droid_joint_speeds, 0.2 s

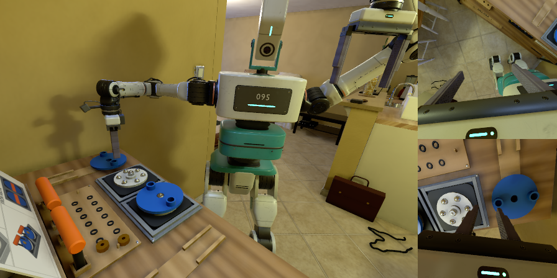R joints 98 133 -92 120 -92 96 -133, 144 -564 894, 1 1 -100, -87 -50 -1, 48. L joints 156 44 -105 97 143 -115 60, 294 220 1249, 0 0 -100, 0 -100 0, 128. Torso joints 326. Base. Camera 866 -182 1272, -93 0 -37, -3 100 7

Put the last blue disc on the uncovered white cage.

[0.07, 0.17, -0.18, -0.28, -0.16, -0.11, -0.44, 0.63, -0.01, 0.02, -0.01, 0.04, -0.01, 0.02, 0.01, 0.00, 0.011, 0.000, 0.000, 0.00]
